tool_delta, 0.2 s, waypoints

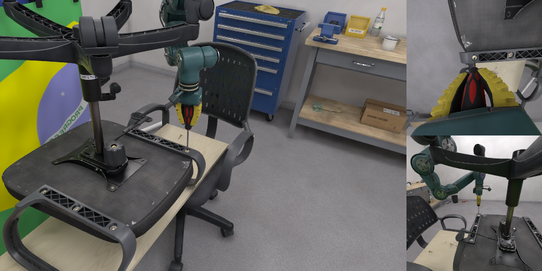R -14 537 896, 4 100 6, -96 2 27, 15. Base. Camera 1425, 4 55 84, 100 -7 0

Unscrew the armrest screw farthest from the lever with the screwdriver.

R500498500501499470489 B500500500
